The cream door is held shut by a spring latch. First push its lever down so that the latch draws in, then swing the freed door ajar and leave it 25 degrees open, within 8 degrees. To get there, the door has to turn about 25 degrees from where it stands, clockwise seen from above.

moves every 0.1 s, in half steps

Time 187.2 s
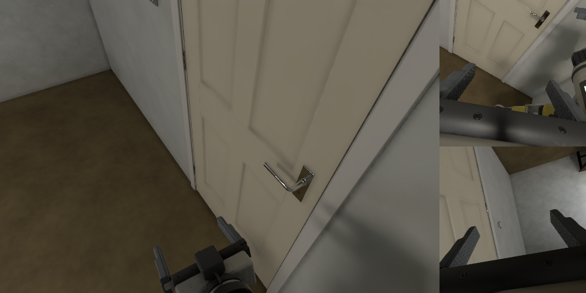C549 R492615301458543580411499454110e556650255 L378632270574540555567471431110e327673207

R500500500500500500497
R493482522498504502500
R483452555498510504495
R474438577496514506500
R472436585496514510497e490412581
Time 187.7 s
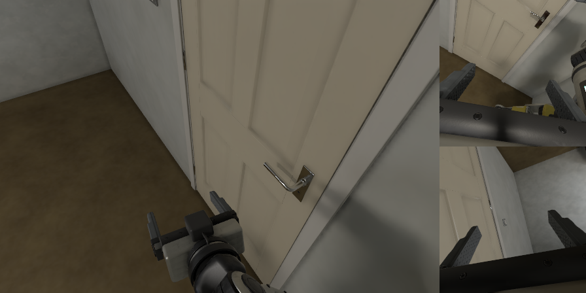C549 R488605314463544582408495461101e557637263 L378632270574540555567471431110e327673207

R474440585499512512500e480436591
R474446579501510514500e477448571
R470448577503508518497e483448531
R466446582507504520500e487450513
R462444588509500524497
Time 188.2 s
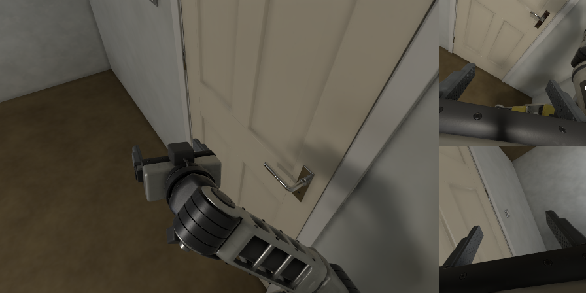C549 R480590336462538584408481467095e552621278 L378632270573540555567472431110e327673206

R460442592509496526500
R462440592509490528497
R464438590511486530500
R470440591513482531497
R482446597517480531500
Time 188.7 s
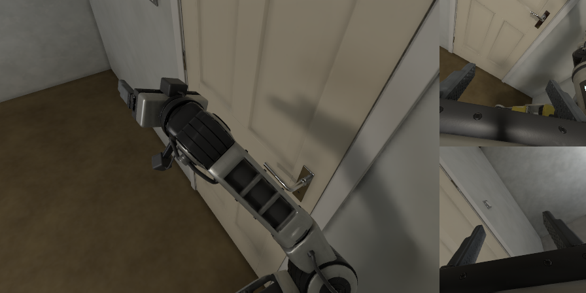C549 R470575361445519581420461454089e546611284 L378632270573540555567472431110e327673207

R501458598519480529497
R524480591521482529500
R544504578523488529497
R551530560523498529500
R548546544523506529496e471664557
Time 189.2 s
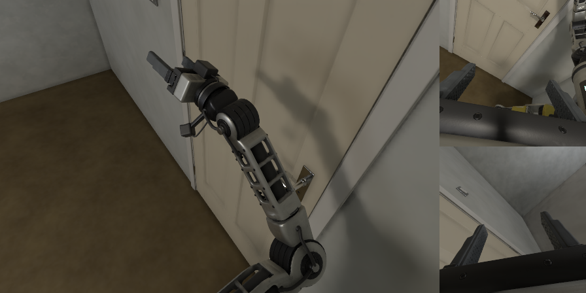C549 R479576382436487576437453439079e543630297 L378632270574540555567472431110e327673207

R542560544521508529500
R543572556521510529500
R537574560523512529500
R535578560521514529494
R531584557517514531500
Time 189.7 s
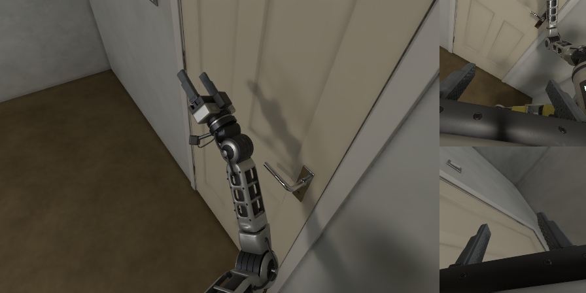C549 R489596397452456576444449435073e529666304 L378632270574540555567471431110e327673207

R526588551515516531497
R518590545511520532500
R512590537507522530497
R507590530505524530500
R505590524503524530497
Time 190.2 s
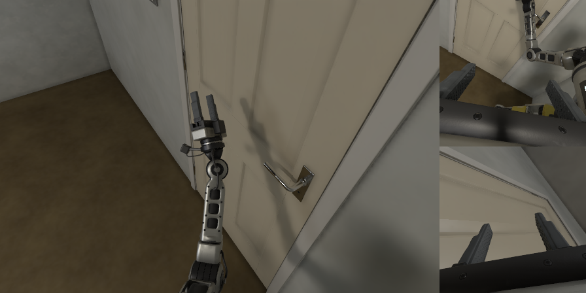C549 R493620408483440578448438441064e498690304 L378632270573540555567472431110e327673207

R505586514499522530500
R506578506497522532497
R512570497497522532500
R515560487493522532497
R525550477489520533500
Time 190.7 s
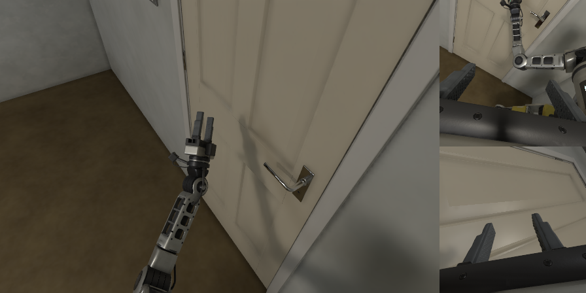C549 R496640407516444581459421454058e463692299 L378632270574540555567471431110e327673207

R533538468487516533497
R538532464485514531500
R542526460483512531497
R540520460483514531500
R532516464481514529500
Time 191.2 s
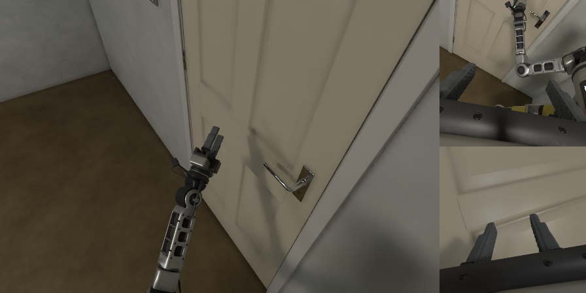C549 R507647397541465584479407471052e467700289 L378632270574540555567471431110e327673207

R527514469477514529500
R529512469475514527500
R534508466475514527500
R536506462475512527500
R540506460475510527500
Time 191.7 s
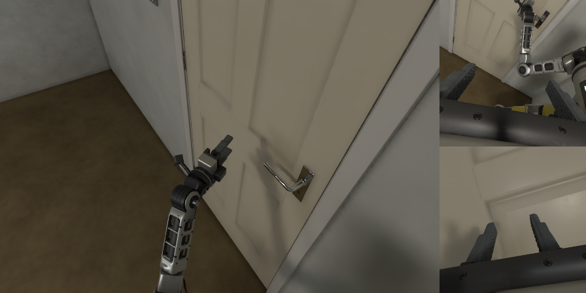C549 R515650387556497583502400495052e472701290 L378632270574540555567471431110e327673207

R544506460475510527500
R548506458475508527500
R550508456473508529500
R554508453473508529500
R554510453475506529500
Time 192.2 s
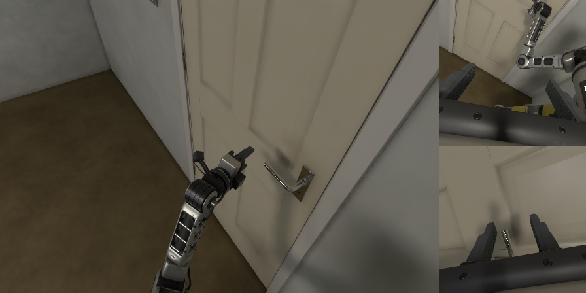C549 R529652375558531575528406517052e473695299 L378632270574540555567471431110e327673207

R556512453475504529500
R554514453475504529500
R548516456475504531500e524454549
R542514462477504529500
R525508477485502519500
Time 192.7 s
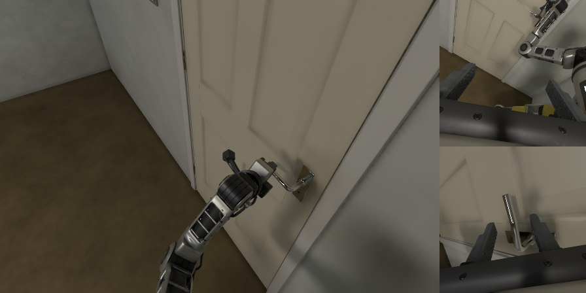C549 R542655364548560564552422535052e480684312 L378632270574540555567471431110e327673207

R510504492
hold
hold
R513518515
R526536533
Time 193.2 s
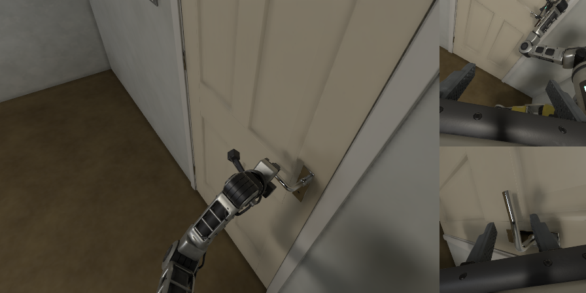C549 R544658366547562563553423536052e482683312 L378632270574540555567471431110e327673207

R534548542
R536548546
R530538539
R521526527
R511512512
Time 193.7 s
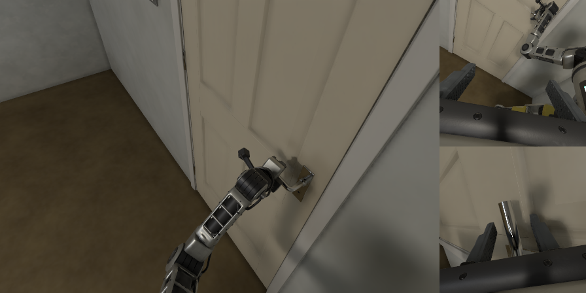C549 R552668376547562563553423536052e484685311 L378632270574540555567471431110e327673207

hold
R500500500
R500500500500500500460
R500500500500500500460
R500500500500500500460
R500500500500500500480
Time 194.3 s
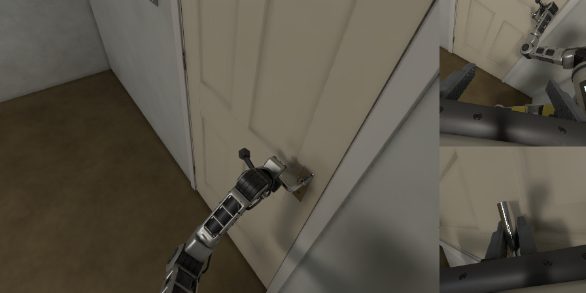C549 R552668376547562563553423536016e484685311 L378632270574540555567471431110e327673207

hold
hold
R502508500492502494500
R504516498481502489500
R506524496475502483500
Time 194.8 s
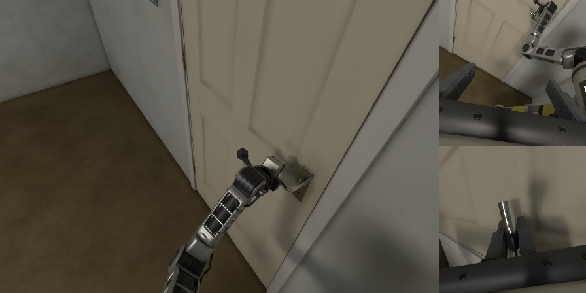C549 R552670375551565557549424543016e486685310 L378632270574540555567471431110e327673207

R506528494471500479500
R508528492469500479500e510512490
R508528490469502479500e508510490
R509528488469502477500
R509526488469500477500
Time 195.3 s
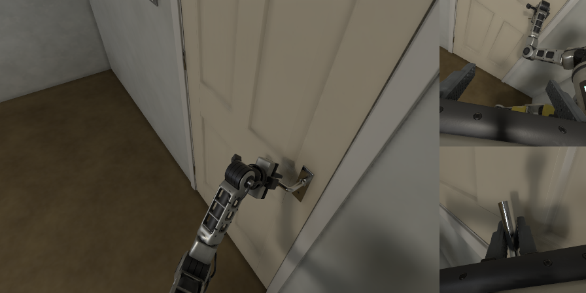C549 R554676372564567537533432565016e489688308 L378632270574540555567471431110e327673207

R509522488471502481500
R508520490475502485500
R502514490483502489500
R492510490492502494500
R473508483496506498500
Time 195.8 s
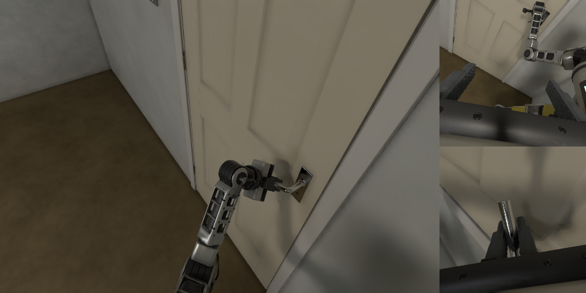C549 R554679369571565526528439574016e492690305 L378632270574540555567471431110e327673207

R455506476500508498500
R435504469504512502500
R418502468508514506500e441516487
R406498468514518509500e411508490
R397494471521518511500e389498487
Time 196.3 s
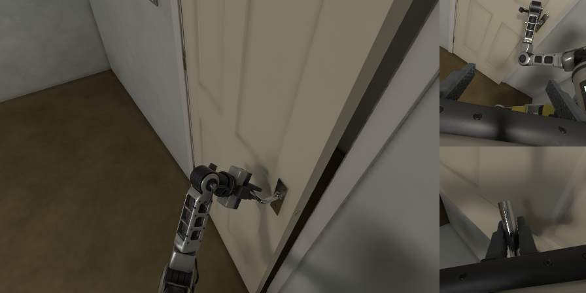C549 R534677360572566522540435565016e478693302 L378632270574540555567471431110e327673207

R393492475525518513500e383490481
R393490479529518513500e381482475
R393486485533518513500e396484469
R393484487535518512500
R399484491535518512500
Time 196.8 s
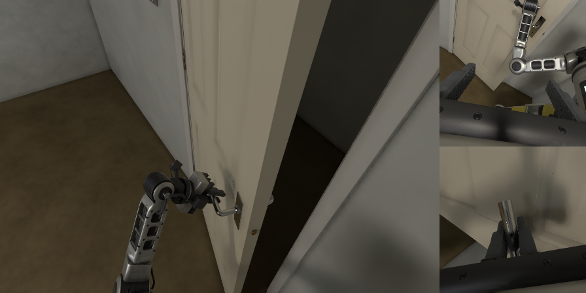C549 R505673355570566528556426537016e451690295 L378632270574540555567471431110e327673207

R408484492533516511500
R422486496530514509500e471500469
R434488499528512507500e483504475
R452490500522508505500
R468494499516506503500
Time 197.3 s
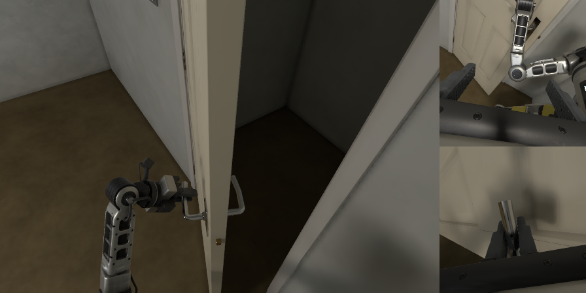C549 R487668354569563536563423513016e442689288 L378632270574540555567471431110e327673207

R486500501
R498500502506502502500
R502500502
hold
R500500502504502500535
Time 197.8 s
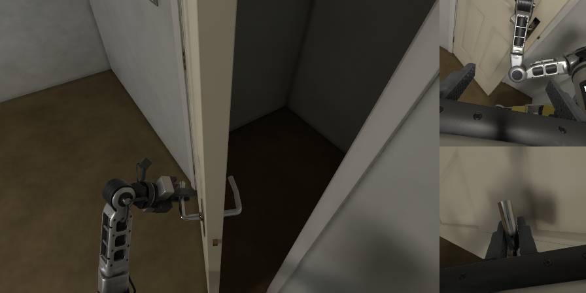C549 R486668354569562537563423512016e441689287 L378632270574540555567471431110e327673207

hold
hold
hold
R496498500502500500500
R480484507506492502500
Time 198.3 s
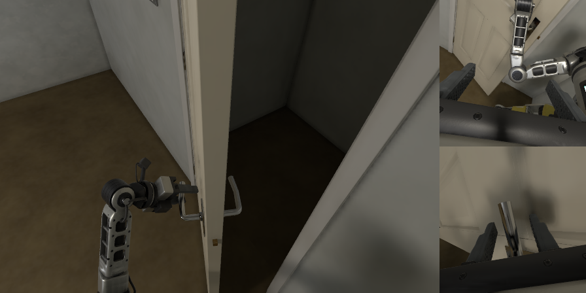C549 R485668354569562538563423510051e441689287 L378632270574540555567471431110e327673207

R459468516512484503500
R435450525518478503500e490488506
R417438532522474503500e495486514
R413436532522472503500e488482511
R415440526522474503500e490484510
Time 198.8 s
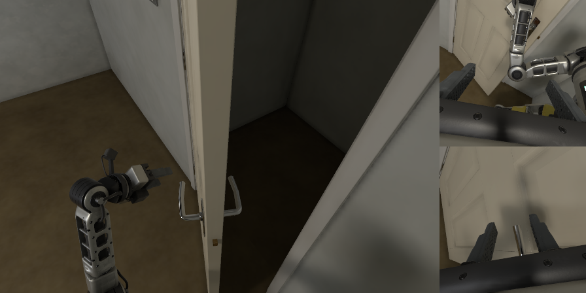C549 R465653361556554563563423510051e438685289 L378632270574540555567471431110e327673207

R427454519520478503500e501492512
R445470515514484501500e502496508
R470484507506490502500
hold
hold
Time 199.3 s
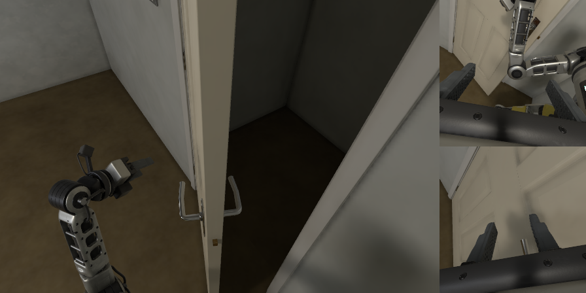C549 R456647363548549572564423510051e437683290 L378632270574540555567471431110e327673207

hold
hold
hold
hold
hold
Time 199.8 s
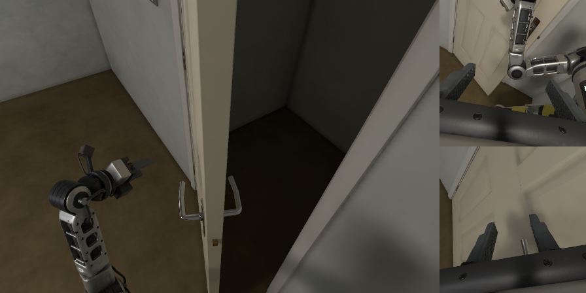C549 R456647363548550572564423510051e437683290 L378632270574540555567471431110e327673207

hold
hold
hold
hold
hold
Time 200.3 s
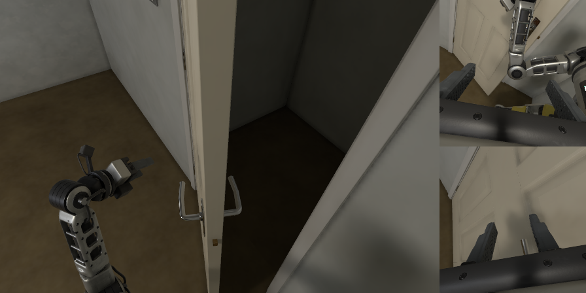C549 R456647363548550572564423510051e437683290 L378632270574540555567471431110e327673207

done
